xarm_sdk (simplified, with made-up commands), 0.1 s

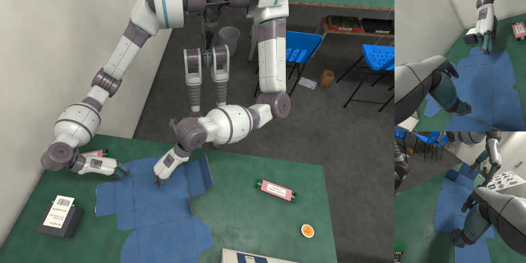R 552 -519 62, 3 9 -100, 25 96 9, 35, tips 23 20 143, 23 97 144, 9 54 93. L 617 -284 127, 2 -2 -100, -59 81 -2, 61, tips 23 -3 153, 21 -115 155, 8 -55 93. Base. Camera 897 -194 930, -50 6 -86, 15 99 -2
right.set_servo_cartesian([551.7, -518.5, 61.9, 174.6, 0.2, 165.6])
right.set_gripper_position(253)
right.move_thumb(23.0, 19.7, 142.7)
right.move_index(22.7, 96.8, 144.2)
right.move_middle(8.7, 54.3, 92.8)
left.set_servo_cartesian([617.0, -283.8, 126.6, -178.7, 0.1, -143.8])
left.set_gripper_position(436)
left.move_thumb(23.2, -3.2, 153.2)
left.move_index(21.0, -114.8, 154.6)
left.move_middle(8.5, -54.6, 93.1)
base.move(0.0, 0.0, 0.0)

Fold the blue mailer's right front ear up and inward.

right.set_servo_cartesian([540.6, -535.0, 61.9, 174.0, -0.1, 168.1])
right.set_gripper_position(209)
right.move_thumb(24.2, 23.7, 134.2)
right.move_index(23.7, 92.8, 136.2)
right.move_middle(8.7, 54.3, 92.9)
left.set_servo_cartesian([611.2, -293.9, 76.6, -180.0, 0.8, -138.3])
left.set_gripper_position(502)
left.move_thumb(21.3, 3.7, 153.2)
left.move_index(21.1, -119.1, 154.4)
left.move_middle(8.2, -54.1, 92.5)
base.move(-0.1, 0.1, 0.0)
